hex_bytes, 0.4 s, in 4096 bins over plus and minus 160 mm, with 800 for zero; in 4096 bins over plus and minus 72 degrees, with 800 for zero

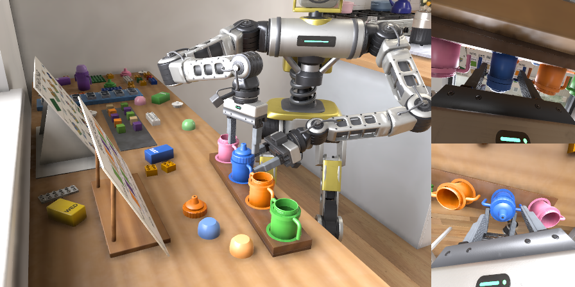R 75 417 912, 0 100 -1, -68 0 73, 74. L 101 480 920, -89 32 -33, 35 0 -94, 67. Base. Camera 543, 0 42 91, 100 -1 0

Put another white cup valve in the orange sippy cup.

90EAD96077EC82A857B0769D7FB5EB80080080064B800800800
